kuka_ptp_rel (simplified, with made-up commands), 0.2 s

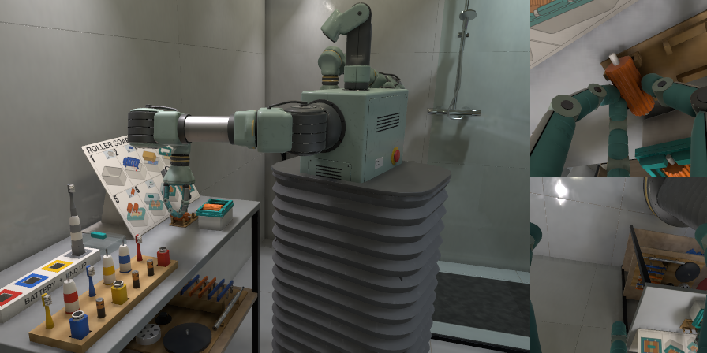R joints 115 76 -79 133 -117 143 97, 289 -348 273, 0 0 -100, 0 100 0, 142, tips 0 -82 147, 71 41 147, -71 41 147. L joints 90 33 -103 95 -125 105 -40, 504 201 42, -6 16 -98, 35 -92 -18, 15, tips 0 32 147, 7 -3 147, -5 -3 147. Torso joints 341. Base. Camera -430 970 475, 59 -77 -26, -79 -61 0

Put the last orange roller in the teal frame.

R: PTP_REL {A1 -0.09, A2 0.07, A3 0.05, A4 0.15, A5 0.06, A6 -0.13, A7 0.14}
L: PTP_REL {A1 2.77, A2 0.61, A3 1.21, A4 2.29, A5 0.69, A6 2.71, A7 -0.03}
L: GRIP(0.0)
L: SET_middle({middle_x 1.1, middle_y -0.3, middle_z -0.8})
